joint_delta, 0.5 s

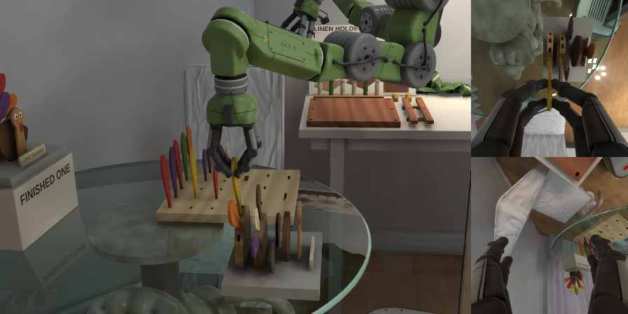R joints 44 14 70 37 101 -152 -96, 540 -438 331, 40 39 -83, -69 72 0, 126, tips 18 -74 147, 18 74 147, -18 74 147, -18 -74 147. L joints 56 10 81 20 65 -150 19, 365 589 251, 2 -7 -100, -98 -19 0, 0, tips 19 8 146, 18 -8 146, -18 -9 146, -18 8 147. Torso joints 717. Base. Camera -36 1633 651, 34 -88 -32, -94 -35 -3

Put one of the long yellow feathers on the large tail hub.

Ri500500500m500500500r500500500 L495479496519488515492499t500487493i500521489m500519490r500481491 B500500500
